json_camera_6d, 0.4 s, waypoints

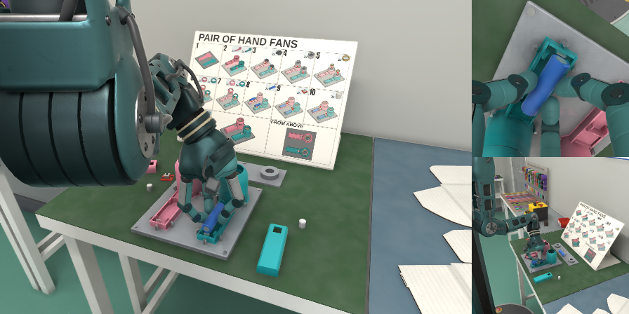R -46 100 576, 0 87 50, -94 -17 31, 16, tips 0 -22 153, 11 7 149, -11 7 149. Base. Camera 422, 0 -86 -51
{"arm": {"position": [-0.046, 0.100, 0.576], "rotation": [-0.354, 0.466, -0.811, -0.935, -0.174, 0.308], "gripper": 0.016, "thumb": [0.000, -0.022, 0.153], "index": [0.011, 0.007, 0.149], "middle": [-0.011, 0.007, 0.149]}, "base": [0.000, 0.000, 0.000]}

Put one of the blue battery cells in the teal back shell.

{"arm": {"position": [-0.046, 0.103, 0.577], "rotation": [-0.354, 0.467, -0.810, -0.935, -0.175, 0.308], "gripper": 0.001, "thumb": [0.000, -0.007, 0.146], "index": [0.003, 0.002, 0.145], "middle": [-0.004, 0.003, 0.145]}, "base": [0.000, 0.000, 0.000]}
